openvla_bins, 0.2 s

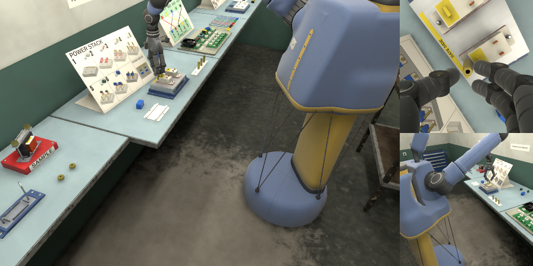R -222 -322 1414, -2 77 64, 54 54 -64, 17, tips 0 -21 176, 15 19 178, -15 19 178. Base. Camera 1579, 3 -77 -63

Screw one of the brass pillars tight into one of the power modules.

129 129 126 129 68 80 29 128 128 128 128 128 128 128 128 128 128 128 128
